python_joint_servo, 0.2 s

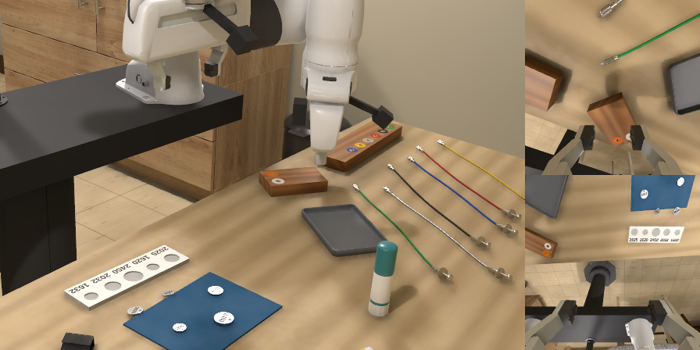R joints 13 11 5 109 -1 60 18, 636 -177 242, 0 0 -100, 0 -100 0, 80. L joints 31 35 -8 99 7 46 55, 675 99 68, 0 0 -100, 58 -81 0, 40. Camera 1353 -901 560, -57 71 -41, 76 65 7
right.servo_j([0.223, 0.193, 0.090, 1.896, -0.020, 1.053, 0.322])
right.gripper.move(0.080)
left.servo_j([0.534, 0.615, -0.148, 1.736, 0.114, 0.800, 0.954])
left.gripper.move(0.040)

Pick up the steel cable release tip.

right.servo_j([0.223, 0.195, 0.091, 1.894, -0.020, 1.054, 0.322])
left.servo_j([0.460, 0.631, -0.106, 1.696, 0.081, 0.819, 0.703])
left.gripper.move(0.020)
